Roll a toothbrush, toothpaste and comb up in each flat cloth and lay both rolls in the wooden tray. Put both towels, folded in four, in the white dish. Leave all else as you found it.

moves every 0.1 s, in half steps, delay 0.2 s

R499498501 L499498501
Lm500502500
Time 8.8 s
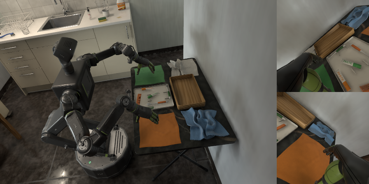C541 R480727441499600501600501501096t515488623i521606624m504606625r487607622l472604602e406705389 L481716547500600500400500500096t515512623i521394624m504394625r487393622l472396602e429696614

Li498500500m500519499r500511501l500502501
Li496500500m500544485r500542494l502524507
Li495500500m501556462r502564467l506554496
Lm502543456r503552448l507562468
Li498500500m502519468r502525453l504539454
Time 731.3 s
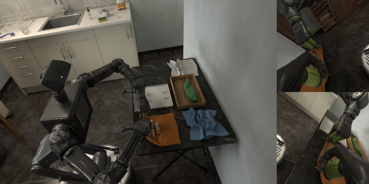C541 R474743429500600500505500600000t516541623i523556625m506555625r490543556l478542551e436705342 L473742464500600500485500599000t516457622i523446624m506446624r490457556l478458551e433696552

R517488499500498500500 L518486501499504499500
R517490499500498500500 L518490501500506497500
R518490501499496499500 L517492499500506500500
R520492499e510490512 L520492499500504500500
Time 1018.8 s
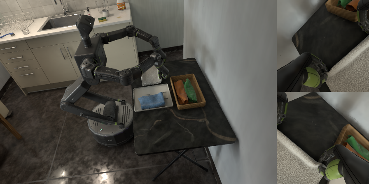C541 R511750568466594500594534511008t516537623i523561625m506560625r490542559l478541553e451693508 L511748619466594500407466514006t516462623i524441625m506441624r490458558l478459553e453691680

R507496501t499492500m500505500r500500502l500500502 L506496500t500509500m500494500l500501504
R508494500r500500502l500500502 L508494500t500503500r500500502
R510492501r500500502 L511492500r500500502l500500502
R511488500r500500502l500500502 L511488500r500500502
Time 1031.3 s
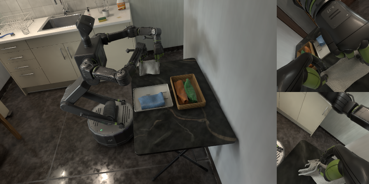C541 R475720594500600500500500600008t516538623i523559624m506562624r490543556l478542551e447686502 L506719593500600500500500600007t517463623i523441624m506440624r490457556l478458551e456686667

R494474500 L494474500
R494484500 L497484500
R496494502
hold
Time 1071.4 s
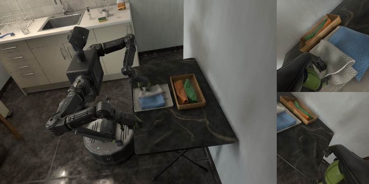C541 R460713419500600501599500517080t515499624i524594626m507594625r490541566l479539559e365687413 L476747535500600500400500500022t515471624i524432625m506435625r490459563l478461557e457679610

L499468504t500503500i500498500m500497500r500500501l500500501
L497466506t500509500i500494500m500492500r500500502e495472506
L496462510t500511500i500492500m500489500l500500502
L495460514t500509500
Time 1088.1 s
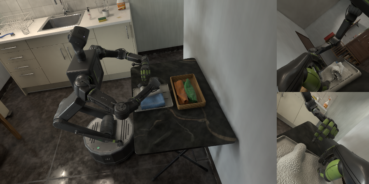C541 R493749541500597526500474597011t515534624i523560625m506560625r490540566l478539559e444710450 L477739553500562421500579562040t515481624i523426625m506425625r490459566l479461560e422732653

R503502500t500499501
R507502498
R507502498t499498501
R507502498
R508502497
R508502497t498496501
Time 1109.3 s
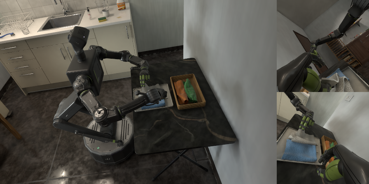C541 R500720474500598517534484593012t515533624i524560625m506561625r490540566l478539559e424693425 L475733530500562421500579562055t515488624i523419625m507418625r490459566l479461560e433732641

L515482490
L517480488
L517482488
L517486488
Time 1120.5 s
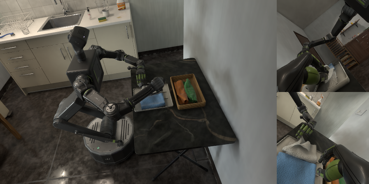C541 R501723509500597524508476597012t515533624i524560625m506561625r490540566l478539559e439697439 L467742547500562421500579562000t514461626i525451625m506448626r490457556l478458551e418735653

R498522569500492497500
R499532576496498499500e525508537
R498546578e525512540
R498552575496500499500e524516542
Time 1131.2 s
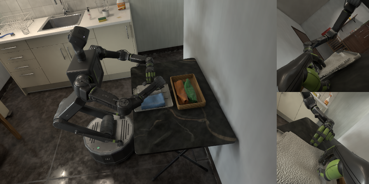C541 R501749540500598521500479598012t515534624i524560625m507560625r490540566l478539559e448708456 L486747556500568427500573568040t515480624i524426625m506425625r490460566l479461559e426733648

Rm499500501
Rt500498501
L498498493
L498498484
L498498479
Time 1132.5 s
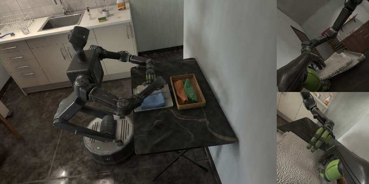C541 R501749540500598521500479598012t515533624i524560625m507561625r490540566l478539559e448708456 L486748549500568427500573568040t515480624i524426625m506425625r490460566l479461559e429735644

L496482499
L497484497
L497488494
L494492492
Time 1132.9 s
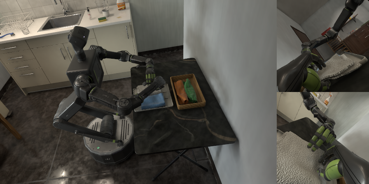C541 R501749540500598521500479598012t515533625i524560625m507561625r490540566l478539559e448708456 L486745549500568427500573568040t515481624i524426625m506425625r490460566l479461559e429734644

L491494486
L490494485
Rt500498500m499500499 L488496483e503496500
L490498485
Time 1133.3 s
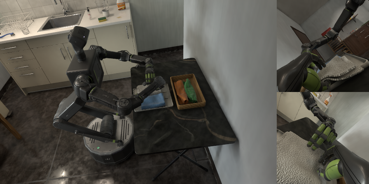C541 R501749540500598521500479598012t515533625i524560625m507561625r490540566l478539559e448708456 L485744547500568427500573568040t515481624i524426625m506425625r490460566l479461559e429734644

Rm499499500
hold
hold
Rm501500500 L491498495
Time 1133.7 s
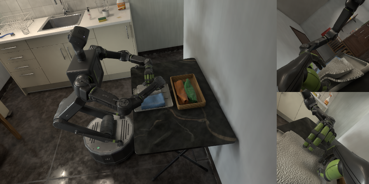C541 R501749540500598521500479598012t515534624i524560625m506560625r490540566l478539559e448708456 L483743544500568427500573568040t515481624i524426625m506425625r490460566l479461559e430733644

L483498489
L478498488
L479498491
Rm500501501 L480498495
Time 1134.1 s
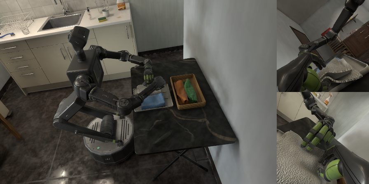C541 R501749540500598521500479598011t515534624i524560625m506560625r490540566l478539559e448708456 L481743543500568427500573568040t515481624i524426625m506425625r490460566l479461559e429734644

L479498499
Rt499497500 L477498501
L479496499
L480498501
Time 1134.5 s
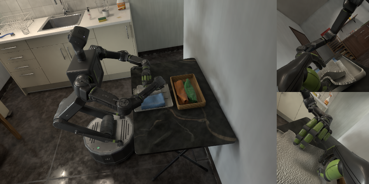C541 R501749540500598521500479598012t515534624i524560625m506561626r490540566l478539559e448708456 L477743542500568427500573568040t515481624i524426625m506425625r490460566l479461559e427734646

L480498501
L480498501
L480498501
L479498502
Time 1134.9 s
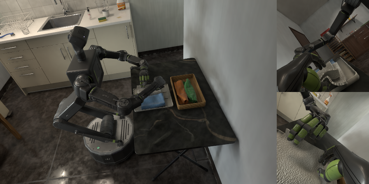C541 R501749540500598521500479598012t515533624i524560625m506561626r490540566l478539559e448708456 L473743542500568427500573568040t515481624i524426625m506425625r490460566l479461559e425734648

Rt500498501 L479498502e490494513
Rm500500499 L479498502e492494514
L482498502
L487498502
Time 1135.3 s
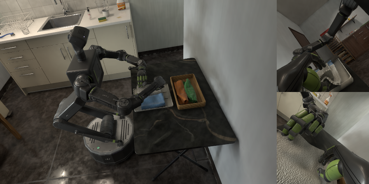C541 R501749540500598521500479598012t515533624i524560625m506561626r490540566l478539559e448708456 L468743543500568427500573568040t515481624i524426625m506425625r490460566l479461559e422733651

hold
hold
hold
Rm500500501
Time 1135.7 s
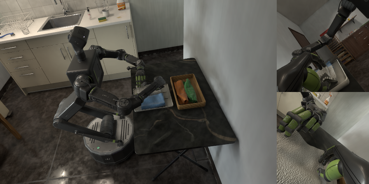C541 R501749540500598521500479598012t515533624i524560625m506561625r490540566l478539559e448708456 L466743543500568427500573568040t515481624i524426625m506425625r490460566l479461559e422733652

Rt499498501
Lt500494500i500505500m500505500
L501500501
L503500503i500505500m500505500
L503500503t500498500i500501500m500501500
L500502503t500494499i500503499m500503499r500500499l500500499
L500502503t500499500i500501500m500501500r500500501l501500500
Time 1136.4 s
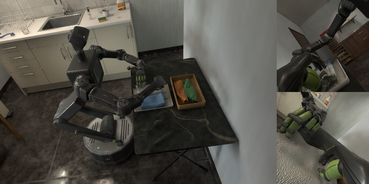C541 R501749540500598521500479598012t515533625i524560625m506560626r490540566l478539559e448708456 L467744543500568427500573568029t515475624i524431625m506431625r490460566l479461559e422734652

L500502506t500495499i500503500m500503499r500500499l500500499
L500502506t500498501i500503501m500504501r500500501l500500501
L499502504i500504500
L497504506t500498500i500505500m500504500
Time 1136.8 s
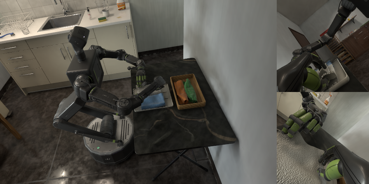C541 R501749540500598521500479598012t515533625i524560625m506560626r490540566l478539559e448708456 L467744544500568427500573568024t515471624i524433625m506433625r490460565l479461559e421734652

Rt500498500 L497504506t500496500i500506500m500506500
L499502504t499495500i500505500m500506500
L499502504i500505500m500505500
L499502504t500495500i500506500m500506500
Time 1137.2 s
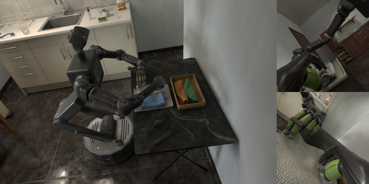C541 R501749540500598521500479598012t515533625i524560625m506560626r490540566l478539559e448708456 L467746546500568427500573568014t516468624i524439626m506439625r490460566l478461560e420734652

Rm499500499 Lt500495500m500506500
Lt500495500i500506500m500505500
Lt500494499i500507499m500506499
Lt500492499i499507499m500507499
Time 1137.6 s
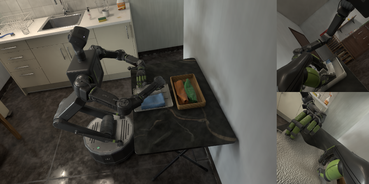C541 R501749540500598521500479598012t515533624i524560625m506560625r490540566l478539559e448708456 L467746546500568427500573568005t515465625i524444626m506445626r490460566l478461560e420734653

Rm501500501 Lt500495499i499507498m500508499
Lt500493498i499504499m500504498
Lt501486496i498506498m499506496r500500499l501500499
Lt501481494i497508497m499508495r500500497l501500497
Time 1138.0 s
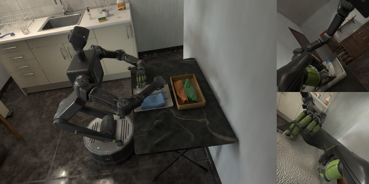C541 R501749540500598521500479598012t515533624i524560625m506560625r490540566l478539559e448708456 L467746546500568427500573568003t515466626i525448626m507447627r490460566l478461560e420734652

Lt501482495
Rt499498500 Lr500500497
Lr500500497l501500497
hold
Lr500500497
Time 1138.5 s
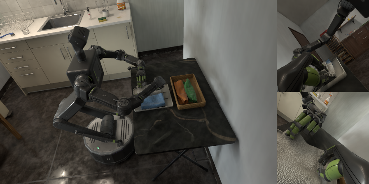C541 R501749540500598521500479598012t515533624i524560625m506560625r490540566l478539559e448708456 L467746546500568427500573568002t515464626i524448626m508447627r490460563l479461557e420734652

Lr500500497l500500498
Ll500500498
Lr500499497l500499498
hold
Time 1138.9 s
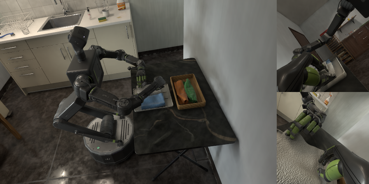C541 R501749540500598521500479598012t515533624i524560625m506560625r490540566l478539559e448708456 L467746546500568427500573568002t515464626i524448626m508447627r490460559l479461554e420734652

Rm500501500 L500490497l500499499
L501478493r499499499l500499499
L501470490
L502470489r499499499l500499499
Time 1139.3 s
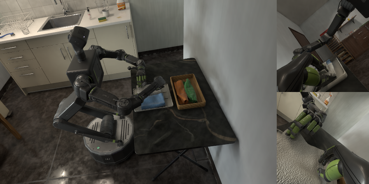C541 R501749540500598521500479598012t515533624i524560625m506561625r490540566l478539559e448708456 L467744546500568427500573568002t515464626i524448626m508447627r490459557l479460552e421734652

L502472489r500499499
Rt499498501 L502476489
L501480487497500500500r500499499
L500484486494500500500
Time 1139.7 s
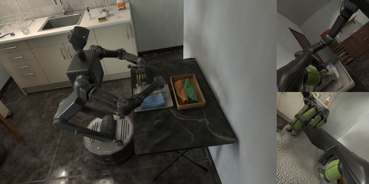C541 R501749540500598521500479598012t515533624i524560625m506561625r490540566l478539559e448708456 L468739543500569427500573569002t515464626i524448626m508447627r490458556l478459551e424732652

Rt500498501 L500486486492498500500
L501488484490498499500
L499488483490500499500e504510487
L498490482492500500500
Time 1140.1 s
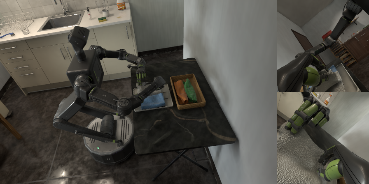C541 R501749540500598521500479598012t515533625i524560625m506561625r490540566l478539559e448708456 L469735540500564423500577564002t515464626i524448626m508447627r490457556l478459551e424734649

L499492480492500500500
L499496480489500500500
L498498484
hold
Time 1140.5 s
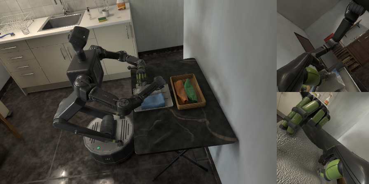C541 R501749540500598521500479598012t515534625i524560625m506561625r490540566l478539559e448708456 L469734536500559419500581559002t515464626i524448626m508447627r490457556l478459551e425737646

Rt499497500
Rm500499500 L499498499
hold
R499490499 L496500507503500500500
R499472499i500501501 L494502521511500500500
R499458501 L494506530517500499500
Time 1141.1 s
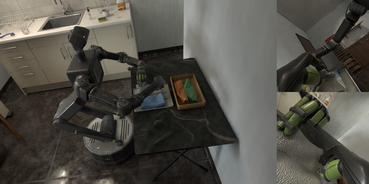C541 R501749540500598521500479598012t515533624i524560625m506560625r490540566l478539559e448708456 L469734535500558419500581558002t515464626i524448626m508447627r490457556l478459551e425737646

R499454501t501500500e506474500 L495508528517500499500
R497456506496500499500t501493500i500508500m500509500e509464503 L495510523514502500500
R498458511487500499500e513464515 L498512520
R498458523483500501500i500507499m500508500e518458528 L495518517
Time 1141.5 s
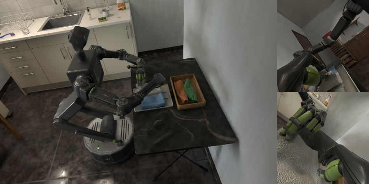C541 R501741540500598521500479598015t515531625i524561626m506560625r490540566l478539559e449702455 L468736541500567426500574567002t515464626i524448626m508447627r490457556l478459551e424731651

R497458533483502501500e521454536 L496520516
R495466537482500499500e521462545 L496516513
R494474536482500499500e520466546 L497510509
R494484536477500501500t500495500i500505500m500505500 L497506503
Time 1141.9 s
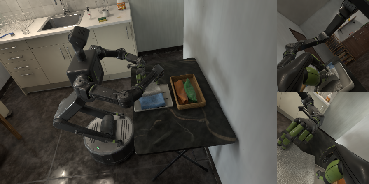C541 R501733545500600509500491600030t515524625i524569625m506569625r490540566l478539559e453693463 L467740545500568427500573568002t515464626i524448626m508447627r490457556l478459551e421732653

R495494534473500499500
R495500534470500499500 L499498499
R494506533469500501500
R491510533467500500500
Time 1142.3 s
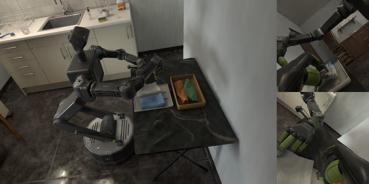C541 R500730552500600490500510600038t515520625i524573625m506573625r490540566l478539559e457686476 L467742546500568427500573568002t515464626i524448626m508447627r490457556l478459551e421733653

R491510533467500500500
R491512530467500500500
R494516524469500498500
R495516520470500499500 L499498499
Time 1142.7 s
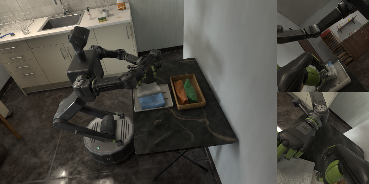C541 R499733559499594466500534594039t515520625i524574625m506574625r490540566l478539559e458682493 L467742546500568427500573568002t515464626i524448626m508447627r490457556l478459551e421733653

R495516514469500501500
R495518509476498499500
R494520500489498498500
R496522493
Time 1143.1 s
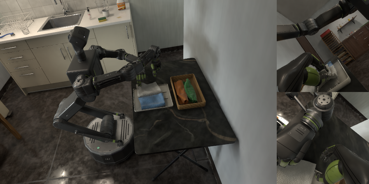C541 R498737562499583445500555583039t515520625i524574625m506574625r490540566l478539559e456682509 L467742546500568427500573568002t515464626i524448626m508447627r490457556l478459551e421733653

R497526489500500500500
R497532486
R497534483
R497524483
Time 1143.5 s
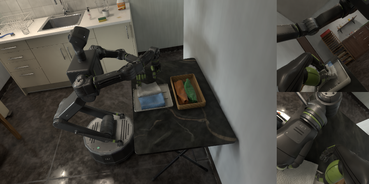C541 R497742561500582442500558582039t515520625i524574625m506574625r490540566l478539559e457685507 L467742546500568427500573568002t515464626i524448626m508447627r490457556l478459551e421733653

R498510490
hold
hold
hold
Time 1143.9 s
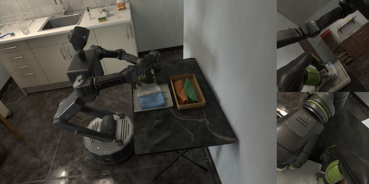C541 R497747559500582443500557582039t515520625i524574625m506574625r490540566l478539559e457687505 L467742546500568427500573568002t515464626i524448626m508447627r490457556l478459551e421733653

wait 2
R498498496
R497498494
L498498496
hold
L499498499
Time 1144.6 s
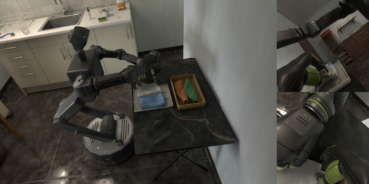C541 R497747558500582443500557582039t515520625i524574625m506574625r490540566l478539559e458687504 L467742546500568427500573568002t515464626i524448626m508447627r490457556l478459551e421733653

Rt500495500i500505500m500505500
R493500496e503510497
R487502496e501514487
R486502495e501512484
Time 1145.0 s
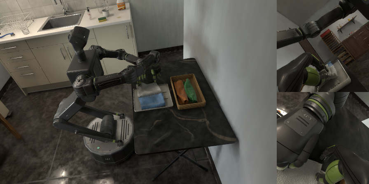C541 R497747558500582442500558582046t515516625i524577625m506578625r490540566l478539559e458688504 L467742546500568427500573568002t515464626i524448626m508447627r490457556l478459551e421733653

R487502493e502512489
R490500490
R491502492
R495502490
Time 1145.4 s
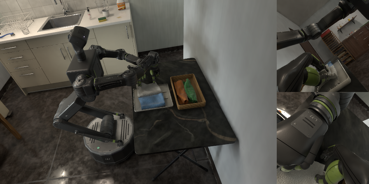C541 R494748557500582443500557582049t515515625i524579625m506579625r490540566l478539559e458690500 L467742546500568427500573568002t515464626i524448626m508447627r490457556l478459551e421733653

R497502486
R497500483
R497500483
R499500483
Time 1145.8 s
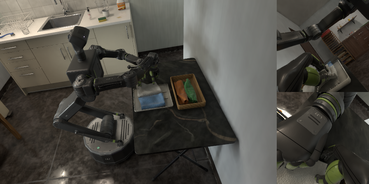C541 R494749554500582443500557582049t515515625i524579625m506579625r490540566l478539559e458690497 L467742546500568427500573568002t515464626i524448626m508447627r490457556l478459551e421733653

R498500484
R497498486
R497496489
R498492493
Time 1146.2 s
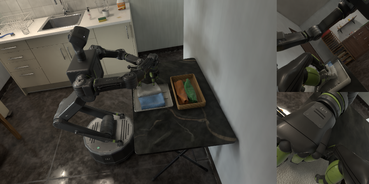C541 R494749551500582443500557582049t515515625i524579625m506579625r490540566l478539559e459690494 L467742546500568427500573568002t515464626i524448626m508447627r490457556l478459551e421733653

R498486496
R498482496
R498482496
R498486496
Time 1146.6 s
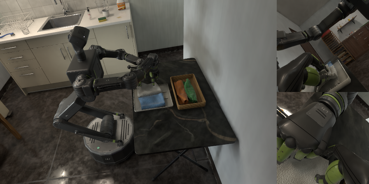C541 R494747550500582443500557582049t515515625i524579625m506579625r490540566l478539559e459689493 L467742546500568427500573568002t515464626i524448626m508447627r490457556l478459551e421733653

R498490493
R498492487
R498492484
R498492484
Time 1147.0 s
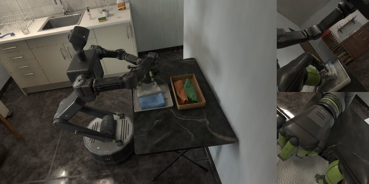C541 R494745549500582443500557582049t515515625i524579625m506579625r490540566l478539559e459688492 L467742546500568427500573568002t515464626i524448626m508447627r490457556l478459551e421733653

R497494486
R497498489
hold
hold
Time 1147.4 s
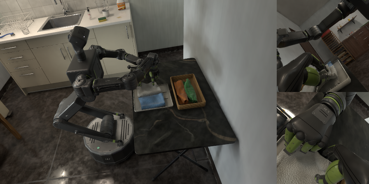C541 R493744546500582443500557582049t515515625i524579625m506579625r490540566l478539559e459688489 L467742546500568427500573568002t515464626i524448626m508447627r490457556l478459551e421733653

hold
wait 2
R500498500t500507500i500495500m500495500
hold
R500500503t500507500m500495500
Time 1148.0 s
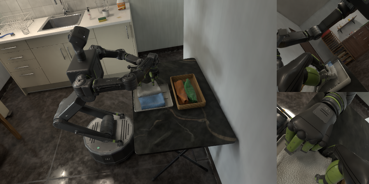C541 R493744546500582443500557582049t515515625i524579625m506579625r490540566l478539559e459688489 L467742546500568427500573568002t515464626i524448626m508447627r490457556l478459551e421733653

R500500503t500505500i500496500m500495500
R500500503i500496500m500495500
R499500501t500505500i500496500m500495500
R497500503t500505500i500496500m500495500
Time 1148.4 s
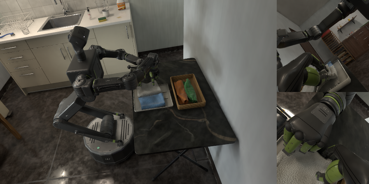C541 R494745547500582443500557582035t515523625i524573625m506572625r490540566l478539559e459689490 L467742546500568427500573568002t515464626i524448626m508447627r490457556l478459551e421733653

R499500504t500505500i500496501m500495500
R499500504t500505500i500496501m500495500
R499500504t500505500i500495500m500495500
R499500504t500505500i500493500m500494500
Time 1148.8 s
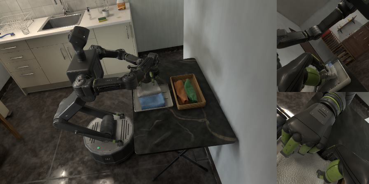C541 R494745548500582443500557582024t515528625i524568626m506566626r490540566l478539559e459689491 L467742546500568427500573568002t515464626i524448626m508447627r490457556l478459551e421733653

R497502506t500505500i500493500m500494500
Rt500505500i500494500m500494500
R497500503t500505500i500493500m500494500
Rt500506499i500493499m500494499
